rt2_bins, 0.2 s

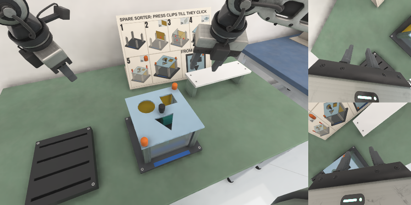R 446 -256 212, 33 -3 -94, -30 -95 -7, 56. L 521 142 206, 34 -6 -94, -79 -55 -25, 38. Base. Head -14 48. Camera 117 -19 465, 65 -16 -74, -24 -97 0

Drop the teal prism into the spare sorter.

0 132 123 125 128 128 128 126 128 128 128 128 128 128 167 128 128 128 128 128
